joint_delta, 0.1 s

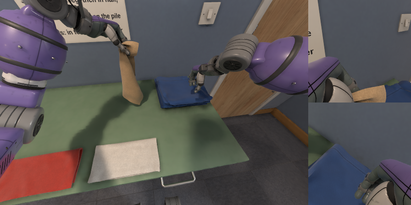R joints 112 69 -81 120 58 -70 55, 523 -254 932, 0 0 -100, 100 0 0, 33, tips 15 23 124, 21 71 126, 4 71 125, -12 71 122. L joints 96 23 -30 90 67 -83 38, 604 25 1081, -12 -57 -81, -95 30 -7, 0, tips 14 -37 125, 20 -52 126, 3 -50 125, -12 -45 121. Torso joints 369. Base. Head -9 49. Camera 182 -12 1245, 65 -10 -75, -15 -99 0

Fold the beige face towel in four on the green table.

Rt500500500m500500501r500500500 L508508520525510486541500t503478492i499514494m500505497r500499500
